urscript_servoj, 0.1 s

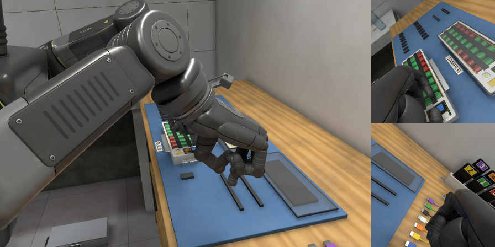R joints 128 80 -96 123 -100 78 -136, 457 -338 157, 0 0 -100, 100 0 0, 0, tips 22 44 81, 17 48 125, 6 44 75, -10 40 66, -23 39 60. L joints 122 -5 -111 85 102 -104 171, 473 -15 56, 11 -3 -99, -7 -100 3, 11, tips 18 -28 106, 17 -66 108, 6 -43 74, -10 -40 66, -22 -39 60. Torso joints 168. Base. Camera 330 -665 407, 17 90 -41, 98 -21 -5
servoj([2.2388, 1.3933, -1.6752, 2.1512, -1.7452, 1.3672, -2.3668]) # right
rq_move(255) # right
set_thumb([0.022, 0.044, 0.081]) # right
set_index([0.017, 0.048, 0.125]) # right
set_middle([0.006, 0.044, 0.075]) # right
set_ring([-0.010, 0.040, 0.066]) # right
set_little([-0.023, 0.039, 0.060]) # right
servoj([2.1208, -0.0950, -1.9452, 1.4767, 1.7747, -1.8132, 2.9821]) # left
rq_move(225) # left
set_thumb([0.018, -0.028, 0.106]) # left
set_index([0.017, -0.066, 0.108]) # left
set_middle([0.006, -0.043, 0.074]) # left
set_ring([-0.010, -0.040, 0.066]) # left
set_little([-0.022, -0.039, 0.060]) # left
set_torso([0.168])
set_base([0.000, 0.000, 0.0000])

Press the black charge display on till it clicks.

servoj([2.2028, 1.2735, -1.6997, 2.2181, -1.8126, 1.3577, -2.1709]) # right
set_middle([0.007, 0.044, 0.075]) # right
servoj([2.1553, 0.0144, -1.8924, 1.5853, 1.7347, -1.8584, 2.9143]) # left
set_index([0.017, -0.065, 0.108]) # left
set_little([-0.021, -0.039, 0.060]) # left
set_torso([0.170])
set_base([0.000, 0.000, -0.0003])
